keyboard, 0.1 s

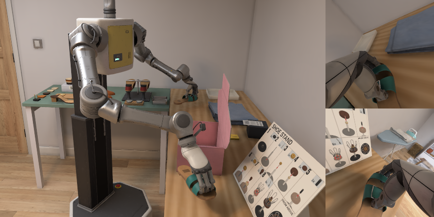R 158 577 857, 13 98 13, 39 7 -92, 62, tips 11 4 134, 25 87 136, 7 78 135, -11 85 131. L 232 598 2020, -7 100 -1, -75 -6 -65, 61, tips 11 -5 134, 25 -86 135, 7 -77 135, -11 -88 131. Base. Camera 693, 1 33 95, 100 -2 0

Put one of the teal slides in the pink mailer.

R> x15 ring 0 -1 0 L> d1 r3 s24 e4 x15 thumb -1 1 0 ring 0 1 0
